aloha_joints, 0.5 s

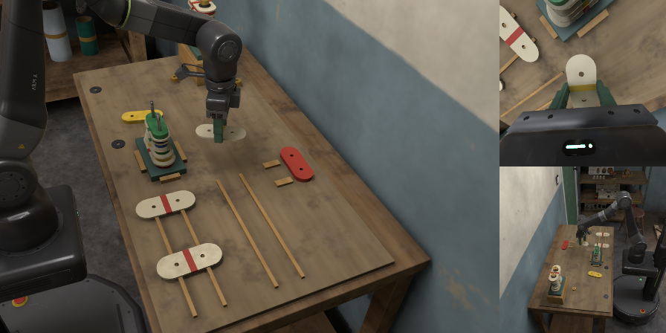R joints -10 29 86 0 64 37, 536 17 126, 0 0 -100, 45 89 0, 51. Torso joints 372. Camera 250 -843 823, 29 69 -67, 93 -36 4
[-0.175, 0.513, 1.506, -0.004, 1.120, 0.647, 0.46, 0.372]

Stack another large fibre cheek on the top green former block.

[-0.296, 0.438, 1.482, -0.002, 1.223, 1.148, 0.34, 0.372]
